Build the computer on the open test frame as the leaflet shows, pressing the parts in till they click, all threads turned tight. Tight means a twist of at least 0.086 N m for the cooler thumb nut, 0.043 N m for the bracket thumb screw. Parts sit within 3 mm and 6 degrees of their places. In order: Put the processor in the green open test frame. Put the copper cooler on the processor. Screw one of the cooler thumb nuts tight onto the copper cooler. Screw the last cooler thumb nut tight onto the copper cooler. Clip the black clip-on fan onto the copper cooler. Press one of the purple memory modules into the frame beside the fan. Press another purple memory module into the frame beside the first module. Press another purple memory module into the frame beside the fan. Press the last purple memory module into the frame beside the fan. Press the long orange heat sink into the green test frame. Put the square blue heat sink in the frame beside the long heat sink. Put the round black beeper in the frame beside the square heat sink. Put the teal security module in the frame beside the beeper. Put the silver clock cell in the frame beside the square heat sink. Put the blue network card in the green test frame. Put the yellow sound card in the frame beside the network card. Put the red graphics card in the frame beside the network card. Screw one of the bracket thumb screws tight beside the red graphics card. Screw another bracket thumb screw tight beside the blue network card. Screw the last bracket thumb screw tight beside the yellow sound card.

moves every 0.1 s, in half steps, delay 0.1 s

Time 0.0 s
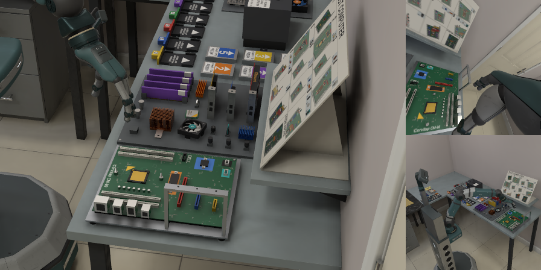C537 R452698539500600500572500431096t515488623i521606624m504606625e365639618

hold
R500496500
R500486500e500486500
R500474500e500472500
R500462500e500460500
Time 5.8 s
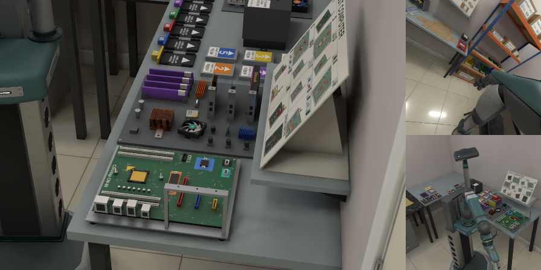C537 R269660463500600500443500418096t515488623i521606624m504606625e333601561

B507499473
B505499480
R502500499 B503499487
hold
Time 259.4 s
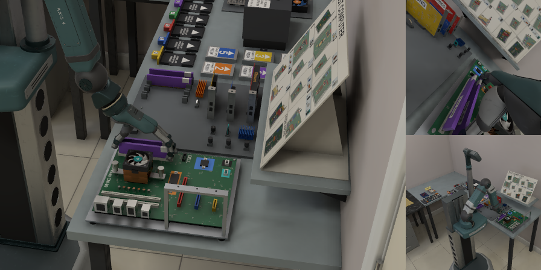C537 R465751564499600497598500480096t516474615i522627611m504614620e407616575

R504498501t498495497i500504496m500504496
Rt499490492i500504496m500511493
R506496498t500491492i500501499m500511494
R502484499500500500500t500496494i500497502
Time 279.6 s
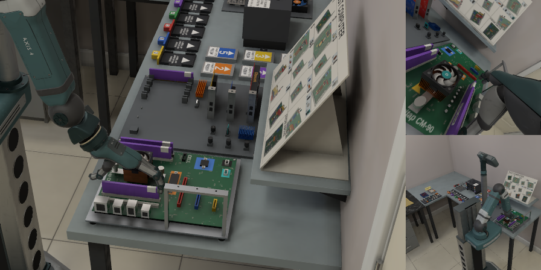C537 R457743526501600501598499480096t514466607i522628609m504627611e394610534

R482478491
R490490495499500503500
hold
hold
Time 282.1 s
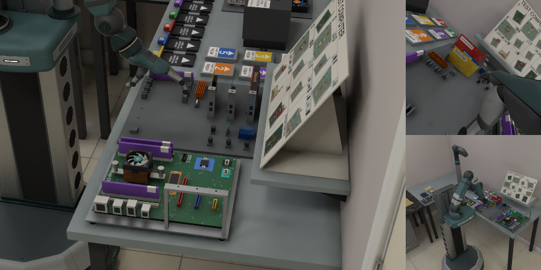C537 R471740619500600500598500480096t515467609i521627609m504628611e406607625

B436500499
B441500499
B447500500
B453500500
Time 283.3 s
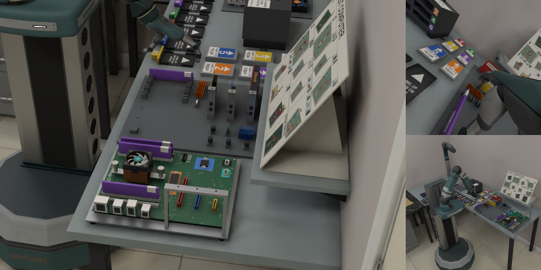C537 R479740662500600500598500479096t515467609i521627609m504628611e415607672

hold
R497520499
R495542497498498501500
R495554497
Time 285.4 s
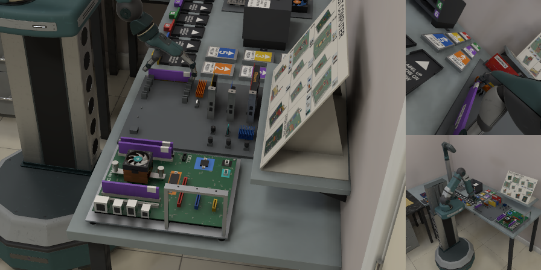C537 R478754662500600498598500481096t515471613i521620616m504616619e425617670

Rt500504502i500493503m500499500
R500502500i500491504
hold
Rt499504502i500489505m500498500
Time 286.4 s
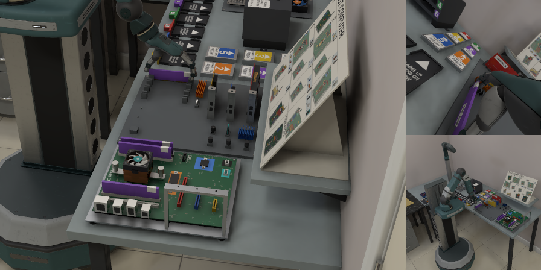C537 R478754662500600499598500481096t515475616i522621615m504613620e425617670

R500472500t500509504i499484506m500498500
R500466500
R509450501
R519434500502500499500
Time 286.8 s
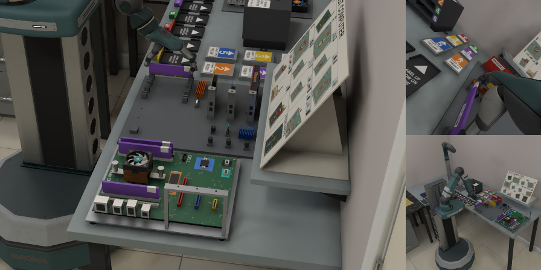C537 R479746662500600499598500481096t515475616i522620615m504611620e419611671

R523428501502502499500
R522434501
R518450503502502499500
R513466500t499507503i500483507
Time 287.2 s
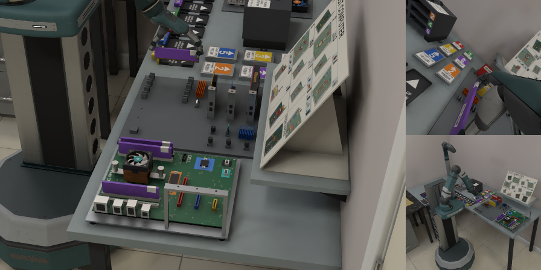C537 R483734662500600500598500480096t515476616i522621615m504611620e412605673

R506484500
R502494499
hold
hold
hold
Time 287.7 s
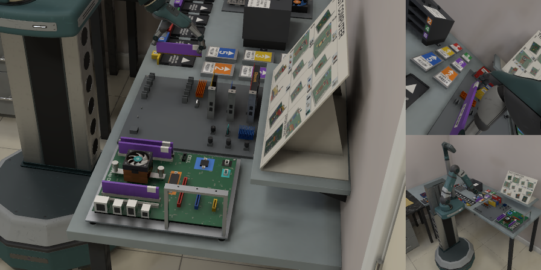C537 R484731662500600500598500479096t515476616i522620615m504611620e409604674

Ri498482507
R501500502
Rt501506502
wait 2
B502500500
B507500500
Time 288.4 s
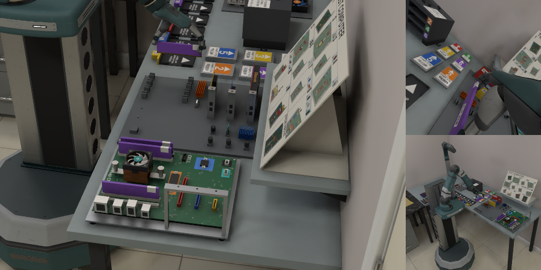C537 R484731662500600500598500479096t516476616i522621615m504611620e409604674

B515500500
B523500500
Rt498505502 B531500500
B538500500
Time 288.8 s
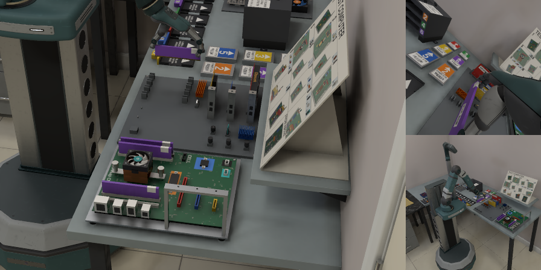C537 R483731655500600500598500479096t516476616i522621615m504611620e408604668

B546500500
B552500501
B558500501
Rt499504501i499481507 B562500501
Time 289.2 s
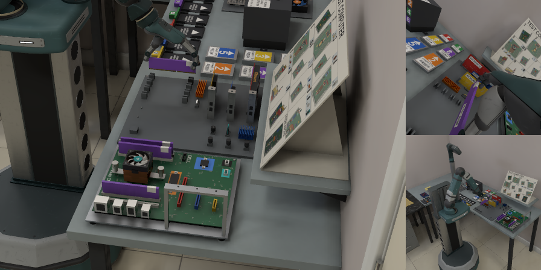C537 R479731636500600500598500480096t515476616i522621615m504611620e405604651

B567500501
B570500501
B573500500
B574500500
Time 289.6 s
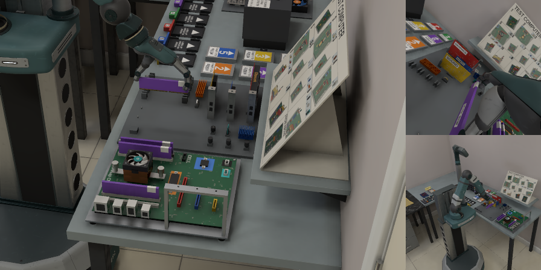C537 R474731609500600500598500480096t515476616i522621615m504611620e400604624

Rt500503501i499480507 B575500500
B576500501
B575500501
B573500501
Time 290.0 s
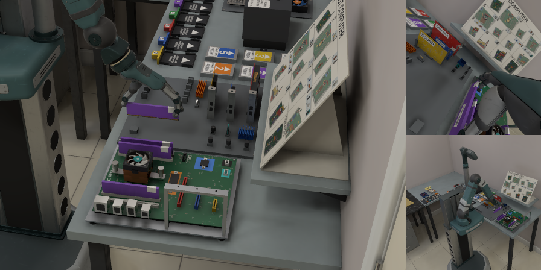C537 R469731579500600500598500480096t516476616i522620615m504611620e395604594

Rt499504501i498479508 B569500501
B566500501
B561500500
B557500500
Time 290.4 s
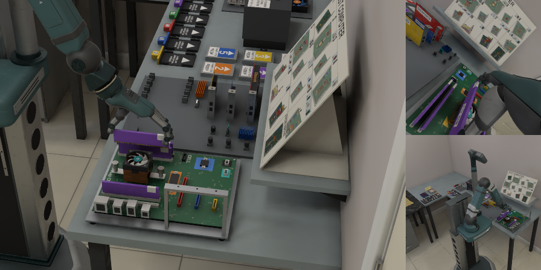C537 R463731548500600500598500480096t516476616i522621615m504611620e389604559

B551500500
B544500501
B536500500
B530500500
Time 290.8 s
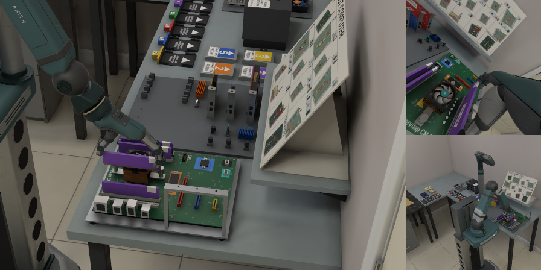C537 R460731531500600500598500480096t516476616i522621615m504611620e386604544

B522500500
B514500500
hold
Rt498503501i500479508
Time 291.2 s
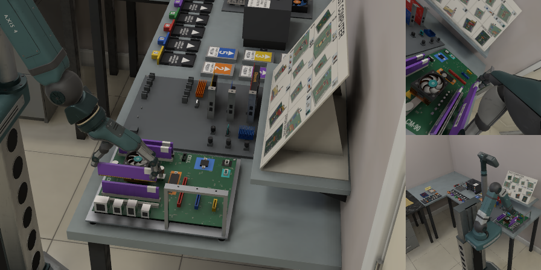C537 R459731523500600500598500480096t516476616i522621615m504611620e384604534

hold
hold
hold
R499528498
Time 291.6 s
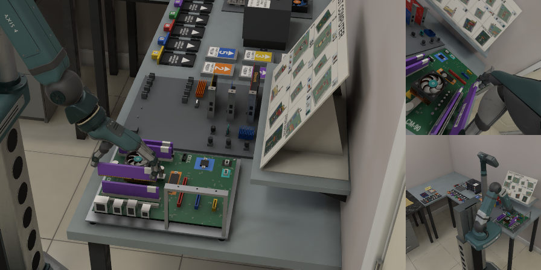C537 R459731523500600500598500480096t515476616i523621615m504611620e384604534

R501558497
R501574496
R501568496
R497548499
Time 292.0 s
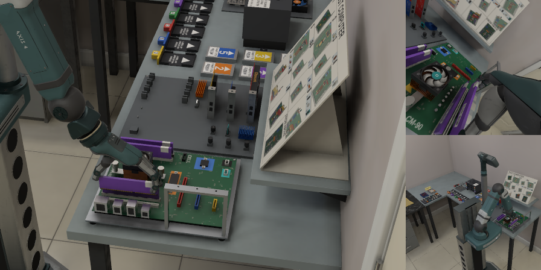C537 R459742522500600500598500480096t515476616i523621615m504611620e392609532

R498530501
R500512500
R500504500
Rt500503501i497479507
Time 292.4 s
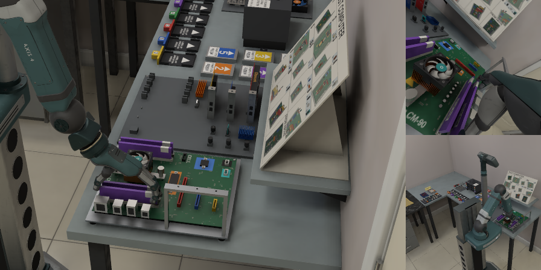C537 R459748522500600500598500480096t515476616i523621615m504611620e397614531

hold
hold
hold
R500498500
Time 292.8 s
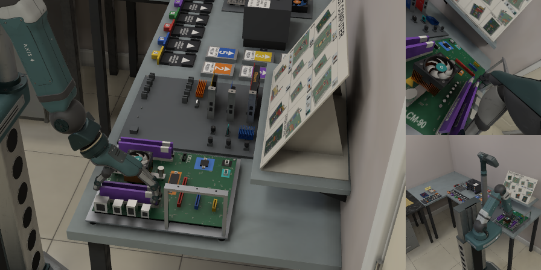C537 R459748522500600500598500480096t516476616i521620615m504611620e397614531

hold
R500498500
hold
hold
R500506500
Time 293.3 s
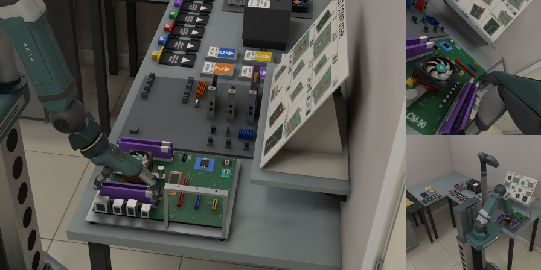C537 R459748522500600500598500480096t516476616i521620615m504611620e397614531

R497512499
R497516499
R497520499t499504501i500479508
R497524499
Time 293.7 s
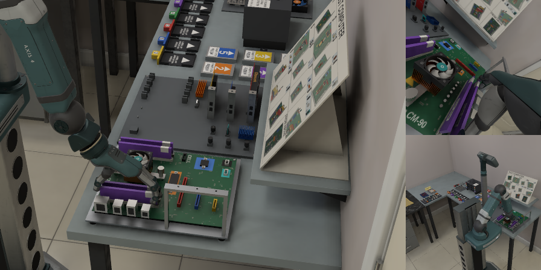C537 R459749522501600500598499480096t516476616i521621614m504611620e398614531

R497530499t500511504i499485506
R497534499
R497534499
hold
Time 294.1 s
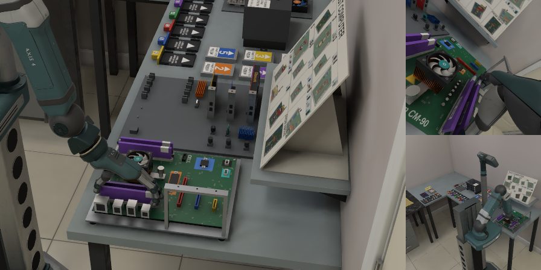C537 R459751523501600500598499480096t516477616i522625612m504612619e399616531

hold
hold
R501516497t500508504i500487507m500498501
R503506497t500503502i500496503m500499500
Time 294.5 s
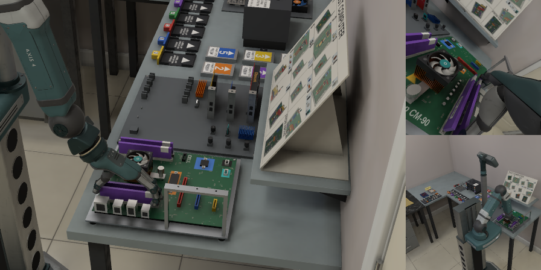C537 R459751523501600500598499480096t516476615i521625612m505613619e400616531

R503502497t501500500i500501499m500501499
R503498497t500498498i500503497m500503497
Rt500496497i500504496m500506496
R506496498t500491493i500504496m499511494
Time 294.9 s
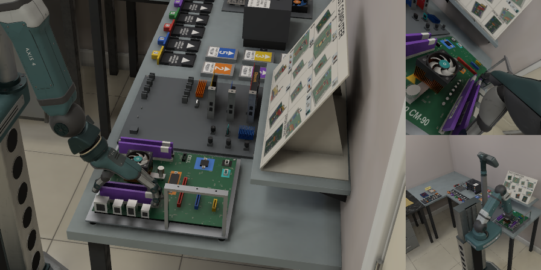C537 R459751523500600500598500480096t516475615i521627610m505615617e399616531

R506476500t500492493i500502498m499510495
R507452502t500497495i500498502
R516434510500496500500t500500499i500497503m500503498
R525428517500494500500t500501501i500497502
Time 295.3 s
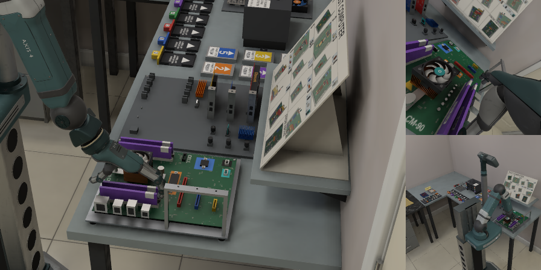C537 R461742523500600500598500481096t515465607i521628609m504626612e394610533

R525440517t500501502
R517460513500496500500
R508480506500498500500
hold
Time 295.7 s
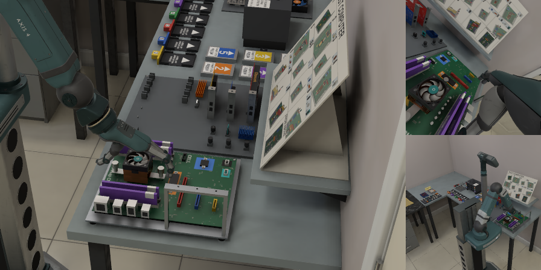C537 R464733526500600500599500484096t515466609i521627609m504627611e389607535

hold
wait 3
Rt500502502i501497503m500499501
Rt500508507i502491508m501495505
Rt501514511i502487511m502487510
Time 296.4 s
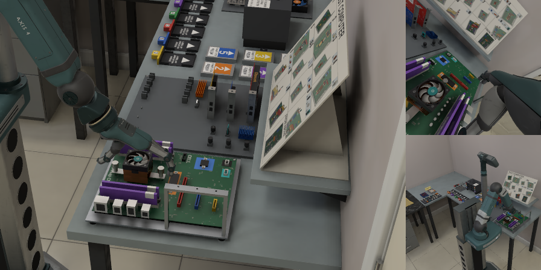C537 R465733526500600500599500483096t515467610i522625611m504626612e388606535

Rt501517511i502483511m502483512
Rt500514507i501486507m501485509
hold
hold
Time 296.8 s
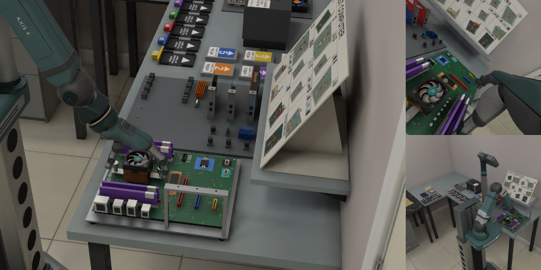C537 R465733526500600500599500483096t516486622i524606624m506608625e388606535

hold
R500502500t500505501i500497501m500497500
Rt500517501i500483501m500487500
R500502500t500517501i500483501
Rt499514500i500487500m500488500
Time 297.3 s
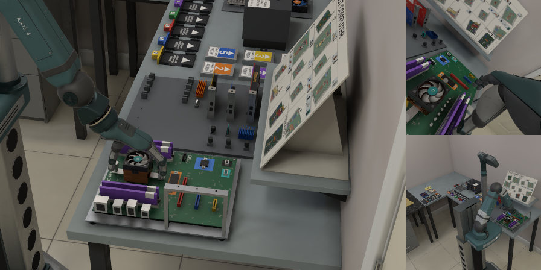C537 R465733526500600500599500483083t516499624i524594625m506598625e388606535

Rt499513500i500487500m500488500
Rt500514500i500487500m500488500
Rt500514500i500487500m500488500
Rt500511500i500489500m500488500 B497500500
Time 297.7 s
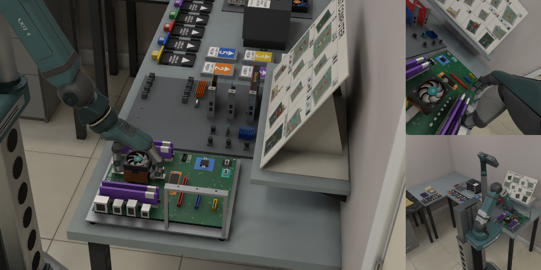C537 R465733526500600500599500483054t515513624i524580625m506585625e388606535

Rt500503500i500495500m500488500 B490500500
Rt500501500i500497500m500495500 B482500501
Rt500502500m501495500 B473500501
Rt500504500i500498500m500499500 B465500501
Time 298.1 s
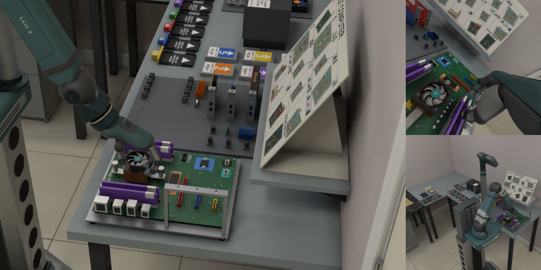C537 R465733529500600500599500484034t515522624i524570625m506572625e389606538

Rt500501500i500499500m500498500 B458500501
Rt501507499i500496500m500496499 B451500502
Rt501500500i500501500m500499500 B445500502
Rt500499500i500501500 B439500502
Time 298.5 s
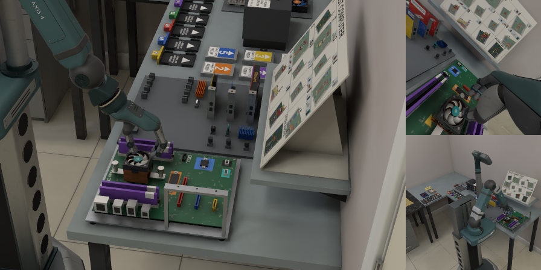C537 R468733546500600500599500484029t515525624i524568625m506569625e392606555

B435500502
B431500502
B428500502
B425500502
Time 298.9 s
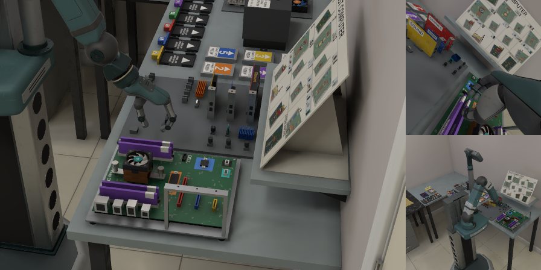C537 R473733573500600500599500484030t515524624i524569625m506569625e397606581

B425500502
B425500502
B427500502
B428500502
